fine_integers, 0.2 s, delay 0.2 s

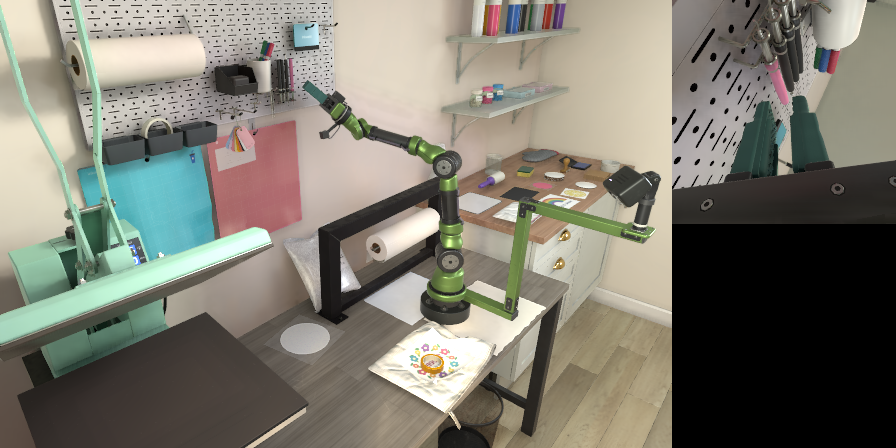R 231 -402 1512, 64 -39 66, 52 85 0, 17. Camera 1216 735 1721, -63 -66 -41, -71 70 -2
23119,-40169,151173,2335,8236,-5174,1671

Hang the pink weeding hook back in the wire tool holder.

21297,-34524,148618,3082,8632,-6315,1671
